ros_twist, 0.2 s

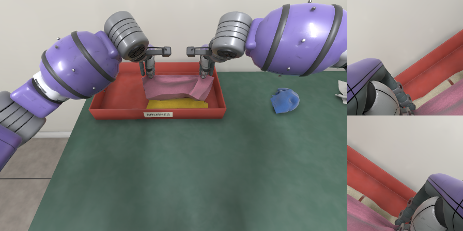R 574 -105 204, 7 0 -100, 100 0 7, 0, tips 14 40 124, 22 50 125, 3 47 125, -12 47 121. L 574 81 205, 7 0 -100, -100 0 -7, 0, tips 15 -40 124, 22 -50 126, 5 -49 126, -13 -47 122. Base. Head 0 54. Camera 139 0 551, 59 0 -81, 0 -100 0

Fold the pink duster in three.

right_twist: {linear: {x: 0.000, y: 0.000, z: 0.000}, angular: {x: 0.00, y: 0.00, z: 0.00}}
right_gripper: {position: 0.000}
right_thumb: {thumb_x: 0.000, thumb_y: 0.000, thumb_z: 0.000}
right_index: {index_x: 0.000, index_y: 0.000, index_z: 0.000}
right_middle: {middle_x: 0.000, middle_y: 0.000, middle_z: 0.000}
right_ring: {ring_x: 0.000, ring_y: 0.000, ring_z: 0.000}
left_twist: {linear: {x: 0.000, y: 0.000, z: 0.000}, angular: {x: 0.00, y: 0.00, z: 0.00}}
left_gripper: {position: 0.000}
left_thumb: {thumb_x: 0.000, thumb_y: 0.000, thumb_z: 0.000}
left_index: {index_x: 0.000, index_y: 0.000, index_z: 0.000}
left_middle: {middle_x: 0.000, middle_y: 0.000, middle_z: 0.000}
left_ring: {ring_x: 0.000, ring_y: 0.000, ring_z: 0.000}
cmd_vel: {linear: {x: 0.000, y: 0.000}, angular: {z: 0.00}}
head: {pan: 0.00, tilt: 0.00}
